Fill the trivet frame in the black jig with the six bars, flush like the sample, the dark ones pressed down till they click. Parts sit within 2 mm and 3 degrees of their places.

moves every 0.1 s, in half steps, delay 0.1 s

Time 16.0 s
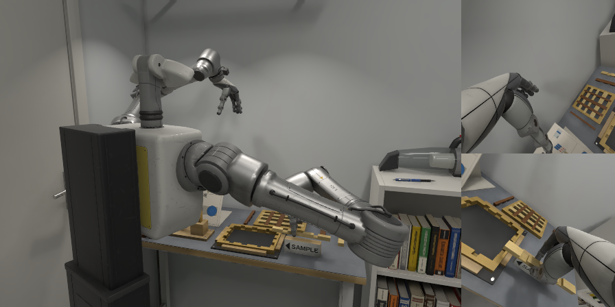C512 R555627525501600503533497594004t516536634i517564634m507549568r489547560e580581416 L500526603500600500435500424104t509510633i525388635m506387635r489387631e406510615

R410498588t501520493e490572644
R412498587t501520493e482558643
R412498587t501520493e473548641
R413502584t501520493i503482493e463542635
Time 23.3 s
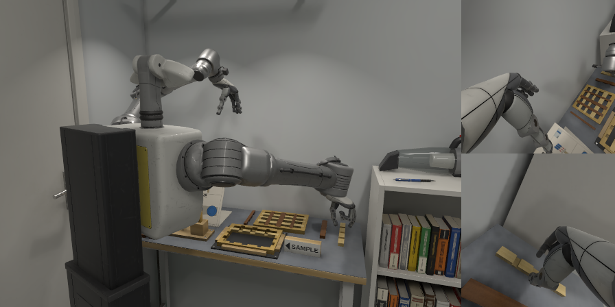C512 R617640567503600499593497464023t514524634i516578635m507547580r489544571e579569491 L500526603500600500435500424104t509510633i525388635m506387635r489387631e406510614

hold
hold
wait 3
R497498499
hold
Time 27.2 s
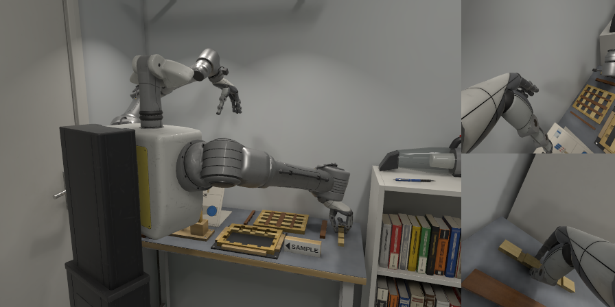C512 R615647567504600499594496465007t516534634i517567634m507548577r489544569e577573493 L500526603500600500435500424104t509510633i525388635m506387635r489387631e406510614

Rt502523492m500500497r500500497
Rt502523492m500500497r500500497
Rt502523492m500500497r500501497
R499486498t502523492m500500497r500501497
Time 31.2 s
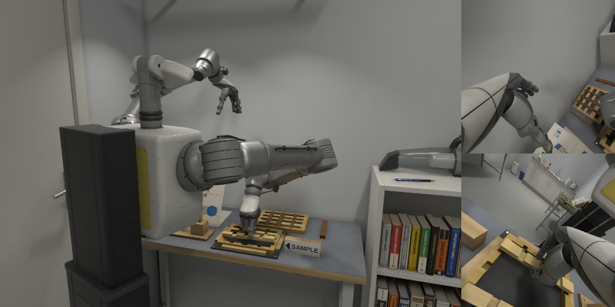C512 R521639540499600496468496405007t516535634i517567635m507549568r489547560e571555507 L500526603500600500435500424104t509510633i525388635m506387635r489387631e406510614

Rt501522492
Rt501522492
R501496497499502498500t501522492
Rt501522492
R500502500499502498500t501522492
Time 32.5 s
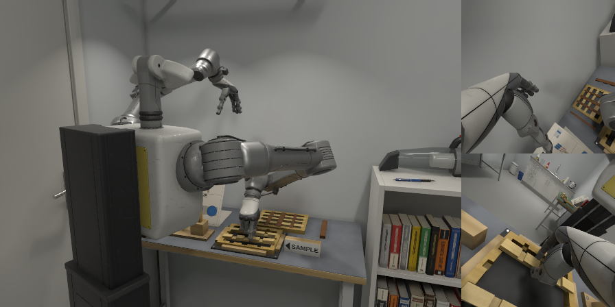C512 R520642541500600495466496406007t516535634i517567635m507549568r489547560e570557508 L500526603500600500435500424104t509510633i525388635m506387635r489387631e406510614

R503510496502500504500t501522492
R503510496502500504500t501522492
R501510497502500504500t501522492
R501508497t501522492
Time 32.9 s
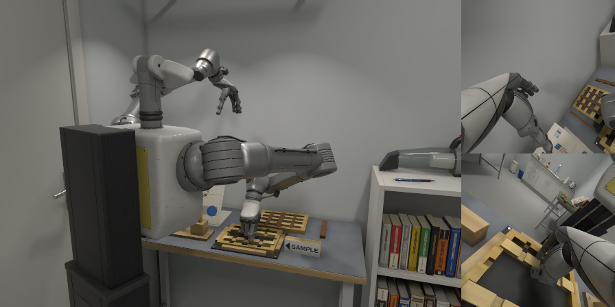C512 R521644540498600496466495406007t516535634i517567635m507549568r489547560e571559507 L500526603500600500435500424104t509510633i525388635m506387635r489387631e406510614

Rt501522492
Rt501522492
Rt501522492
Rt501519493i504481493
R501500497t500508498i501492498
Rt500499500i499500500
R501498497i499500500
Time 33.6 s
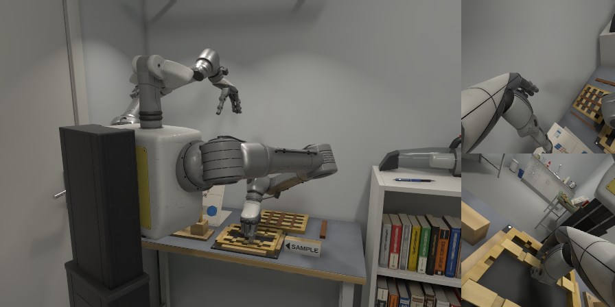C512 R521645540497600497466496406008t516535634i517568635m507549568r489547560e571560507 L500526603500600500435500424104t509510633i525388635m506387635r489387631e406510614

Rt500499500i500501500
hold
R499500498t500498500i500502500
Rt500498500
Rt500498500
R499492498t500497500i500501500m500499504r500499503
R499478498i500501500m500498507r500499506
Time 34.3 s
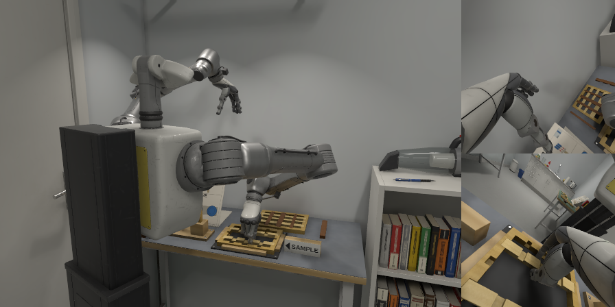C512 R521645540497600497466496406013t515531634i516571635m507549568r489547560e571560507 L500526603500600500435500424104t509510633i525388635m506387635r489387631e406510614

R496466504500510500500t500502500i500498500m499499512r500497511
R488462517500532500500t501504500i500496500
R480470528500552500500
R478482536500564500500t500503500i500496500m500500502
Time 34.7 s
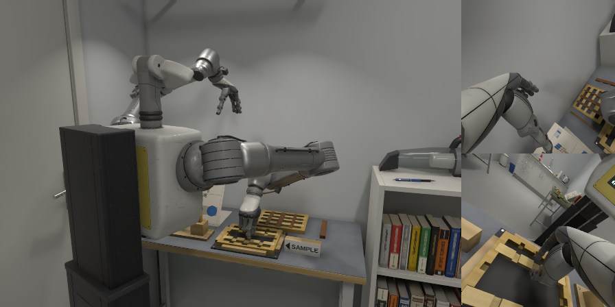C512 R520639542497600497458496409011t515531634i516570635m507547578r489543570e572557506 L500526603500600500435500424104t509510633i525388635m506387635r489387631e406510614

R476492541500568500500t500502500i500496500
R472498543502570499500t500502500i500496500
R471500544502570499500t500503500i500495500e507510487
R470500547500572500500i500495500
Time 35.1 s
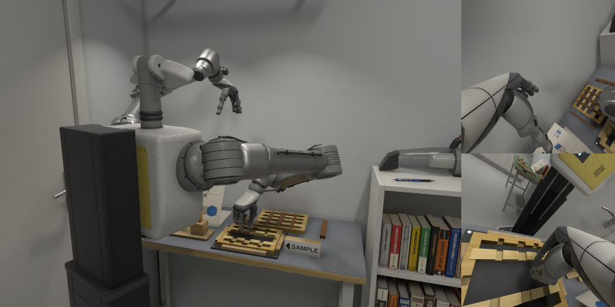C512 R514637552497600498418497443005t516535634i517565635m507547580r489543572e574559503 L500526603500600500435500424104t509510633i525388635m506387635r489387631e406510614

R470500547500572500500t500503500i500495500
R469500545503572501500t501503501i501495500
R469500545503570501500i501495500
R468502543503570501500t501504501i501495500
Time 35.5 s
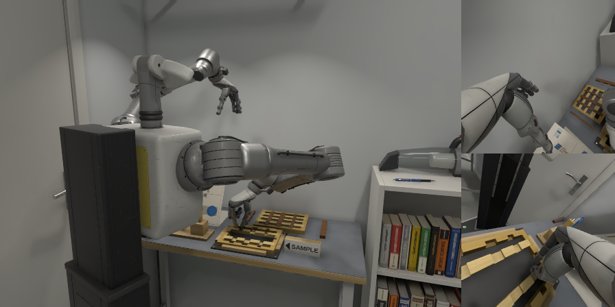C512 R508637562497600499401497489000t516538634i518559636m507547580r489543572e575560501 L500526603500600500435500424104t509510633i525388635m506387635r489387631e406510614

R456502542503566501500t501505500
R438500538503552501500t501506500
R421500535503536501500t500503499i500497499
R409500528501518502500t501508497i501492497m500500498r500500498
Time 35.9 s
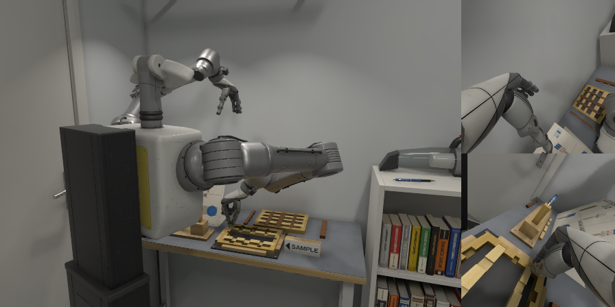C512 R498638571497600500405497530000t517542635i518556636m507547580r489543572e574557503 L500526603500600500435500424104t509510633i525388635m506387635r489387631e406510614

R405500525t501505498i501494498m500500496r500500497
R404498523502502499500r500500497
R407500520m500500497r500500497
R412498517m500500497r500501497
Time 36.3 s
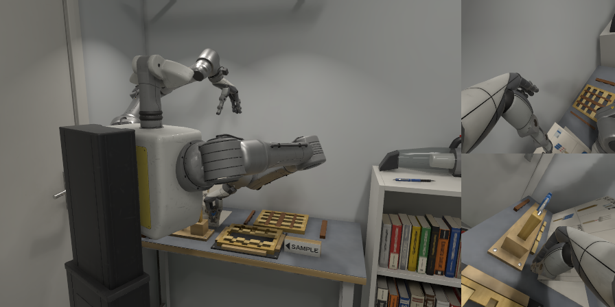C512 R479638577497600500406498535000t517543634i518555636m507547577r489543569e564554516 L500526603500600500435500424104t509510633i525388635m506387635r489387631e406510614

R425502515i501496499
R446508509r500501498
R467510505
R487506500
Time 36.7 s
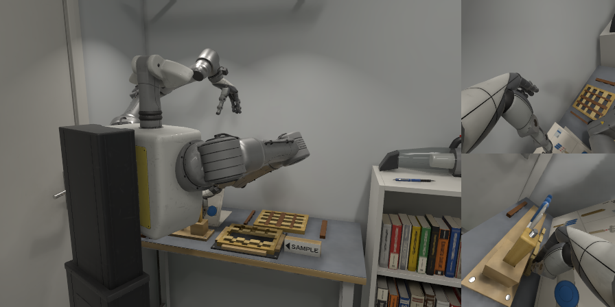C512 R466640580498600500406498535000t517543634i519555636m507547574r489544566e553553526 L499526603500600500435500424104t509510633i525388635m506387635r489387631e406510614

hold
hold
Rt501504499
hold
R499498498t501504498
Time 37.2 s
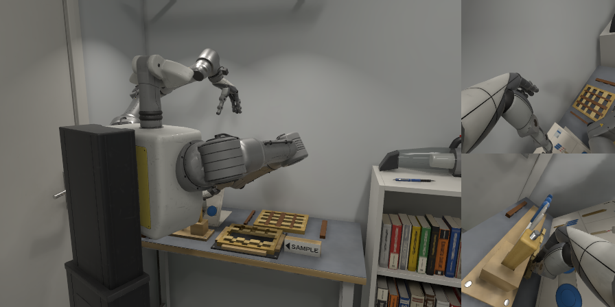C512 R465640580497600501406497535000t517542635i519555636m507547574r489545565e551553527 L500526603500600500435500424104t509510633i525388635m506387635r489387631e406510614

R499500498i500497499
R500504500
R502508499t501504499
R502510499
R500510500
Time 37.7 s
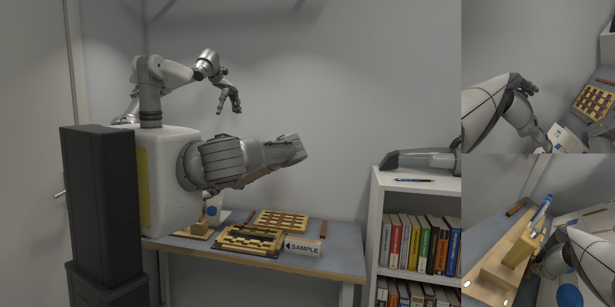C512 R465641581497600501406497535000t517542634i519554635m507547574r489545565e551555527 L500526603500600500435500424104t509510633i525388635m506387635r489387631e406510614

R501510502
R500510500501500502500
R501510497t501504498
R501498497500500500500
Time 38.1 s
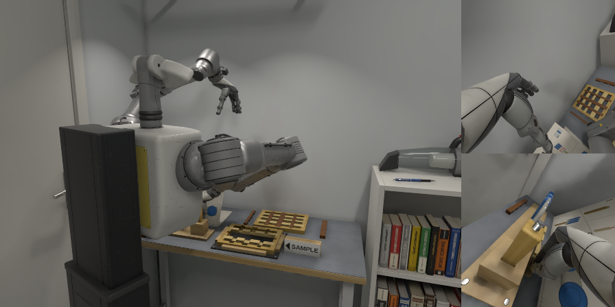C512 R465644581497600501406497535000t517542634i519554635m507547574r489545565e551557527 L500526603500600500435500424104t509510633i525388635m506387635r489387631e406510614

Rt502509497i502493497m500500499
Rt503514495i503488495m500501497r500501498
Ri502489495m500500497r500501497
Rt502512495m500500497
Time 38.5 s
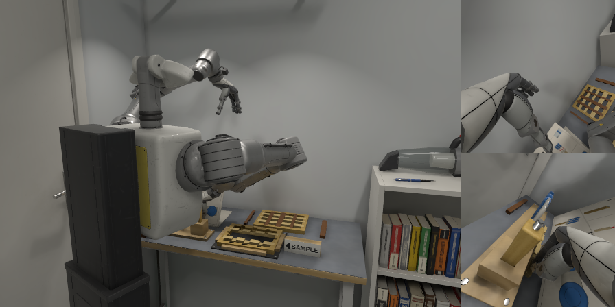C512 R465644581497600500406497535000t517543634i521554635m507547573r489545565e551557527 L500526603500600500435500424104t509510633i525388635m506387635r489387631e406510614

Ri499490495m500500497r500501497
Rt502509496i500491496
Rt500500499i498500500m500501497r500501498
R501500497m500501500r500500501
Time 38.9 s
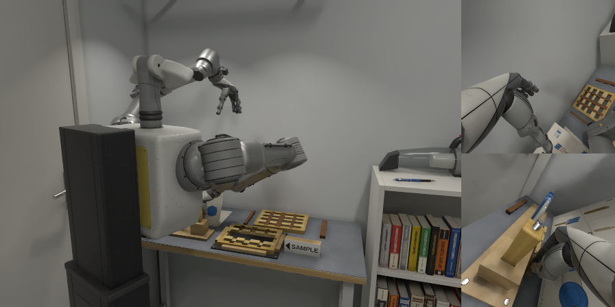C512 R465644581497600501406497535000t518544633i522554635m507548569r489546561e551557527 L500526603500600500435500424104t509510633i525388635m506387635r489387631e406510614

R504500496i498500500m500500502r500499502
R511498495t499495501i499504501m500499507r500498506
R521498494t499495501m500499511r500497510
R529498492t499497501i499502500
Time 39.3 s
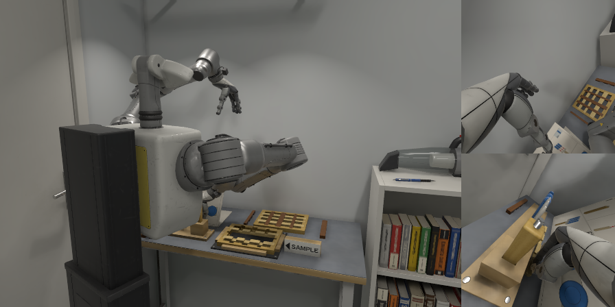C512 R465644581497600501406497535000t517542633i519556636m507548570r489546562e552557526 L500526603500600500435500424104t509510633i525388635m506387635r489387631e406510614

R537500488i500499500
R539500489i500498500m500500502
R541500488t500502501i500498500
R541500488t500502500
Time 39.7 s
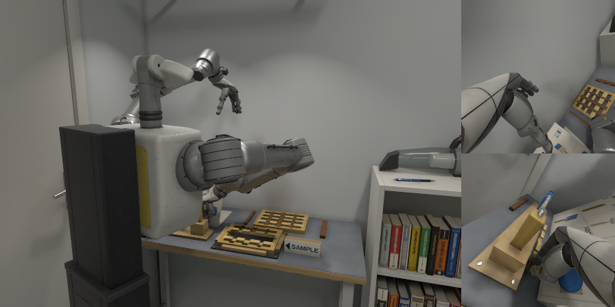C512 R473644580497600501406497535000t517538634i519559637m507547580r489543571e557558522 L500526603500600500435500424104t509510633i525388635m506387635r489387631e406510614

R541500488t501503500i500498499
R541500488t501504500
R541500488
R538500490t500503500i499499500
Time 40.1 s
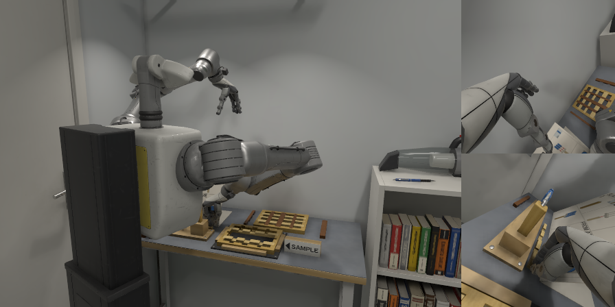C512 R481644578497600501406497535000t517541634i519556636m507547580r489543572e562559517 L500526603500600500435500424104t509510633i525388635m506387635r489387631e406510614

R529500492
R521500494t501506498i501492497m500500499r500500499
R513500495t501512496i502486495m500500496r500500497
Rt501514495i502485494
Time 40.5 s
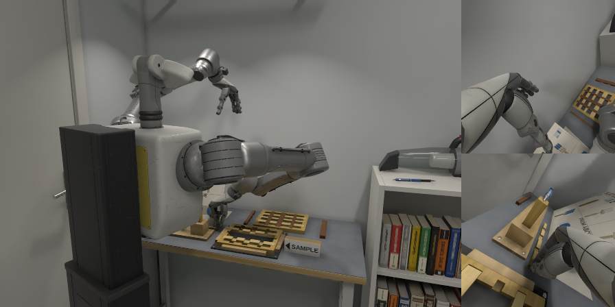C512 R487644576497600501406497535000t517543634i518556636m507547580r489543571e566560513 L500526603500600500435500424104t509510633i525388635m506387635r489387631e406510614

R501490497t500504499i501495499m500500496r500500497
R499478498t501503499i501497499m500500497r500500497
R499466498502498499500m500500497r500500497
R498458496502494499500t501503499m500500497r500501497
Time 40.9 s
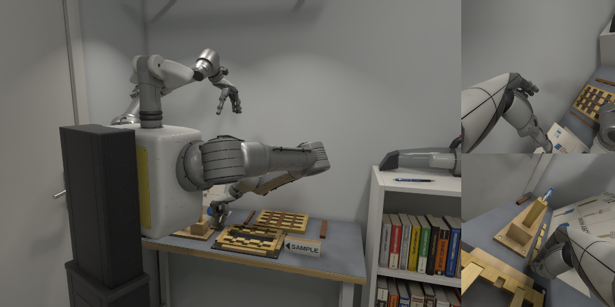C512 R488642576497600501406497535000t517543634i518555636m507547575r489543568e567558512 L500526603500600500435500424104t509510633i525388635m506387635r489387631e406510614

R500452496506480499500
R502452495510462497500m500500499r500501499
R502464495513448498500t500500499i500499500m500500501r500500501
R502480495515438499500t499493500i499509501m500500504r500500504
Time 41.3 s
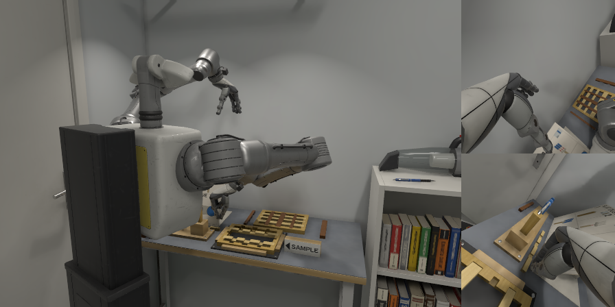C512 R488633576498600505402497522000t517543634i518556636m507547573r489544565e568554512 L500526603500600500435500424104t509510633i525388635m506387635r489387631e406510614

R504492494516434501500t498486500i498516500m500500507r500499506
R504496496516434501500t498486500i498519500m500500506r500499505
R504500496515434504500i498515499
R504500496516434505500i499506499
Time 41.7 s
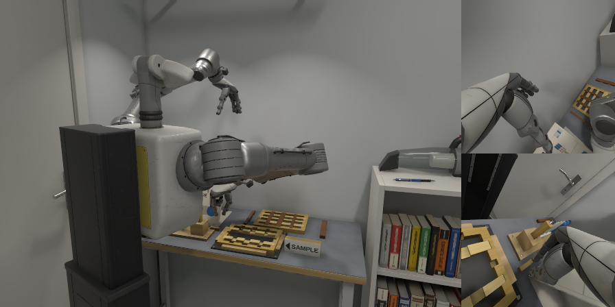C512 R489631576493599514403497477010t515532634i517568637m507547579r489543570e566559513 L500526603500600500435500424104t509510633i525388635m506387635r489387631e406510614

R504500496514436506500
R504500496513436507500
R505502497512436510500
R505506497510436511500
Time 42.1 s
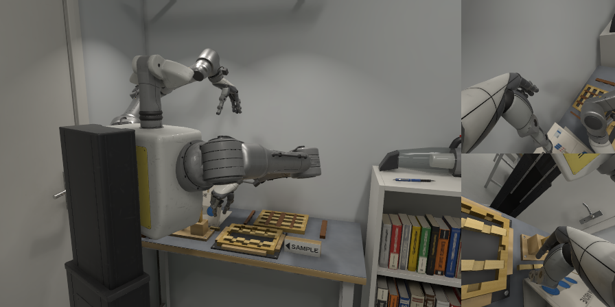C512 R489631575480596519423497436017t515528634i516574636m507547580r489543571e561563517 L500526603500600500435500424104t509510633i525388635m506387635r489387631e406510614

R504516498508440512500
R504526498507446510500
R504536498505460506500
R502542499504476503500
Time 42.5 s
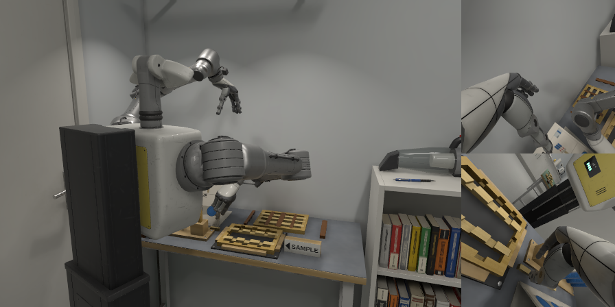C512 R490633575465593514457497410017t515527634i516574636m507547580r489543571e555567522 L500526603500600500435500424104t509510633i525388635m506387635r489387631e406510614

R501532497
hold
hold
hold
